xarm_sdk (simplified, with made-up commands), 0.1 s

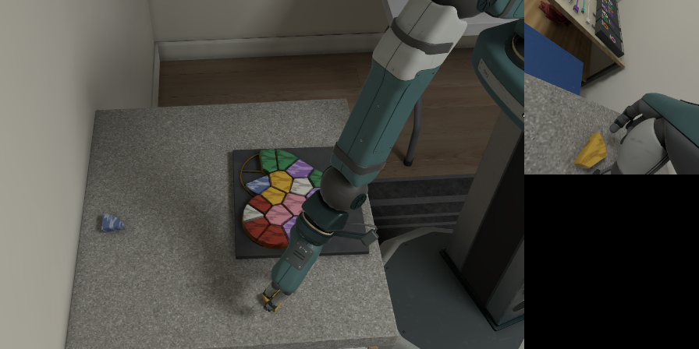R 627 126 41, 14 -25 -96, 83 56 -2, 41, tips 15 9 125, 15 85 125, 7 44 74. Base. Camera 887 651 1063, -25 -59 -77, -92 39 0
arm.set_servo_cartesian([627.1, 126.1, 41.2, -178.8, 16.6, 124.3])
arm.set_gripper_position(361)
arm.move_thumb(15.1, 8.5, 124.8)
arm.move_index(15.0, 85.0, 125.4)
arm.move_middle(6.5, 43.6, 74.0)
base.move(0.0, 0.0, 0.0)

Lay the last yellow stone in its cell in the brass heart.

arm.set_servo_cartesian([628.9, 127.1, 39.0, -180.2, 19.7, 127.0])
arm.set_gripper_position(359)
arm.move_thumb(15.1, 8.1, 124.6)
arm.move_index(15.0, 84.8, 125.4)
arm.move_middle(6.5, 43.6, 74.1)
base.move(0.1, 0.0, 0.0)
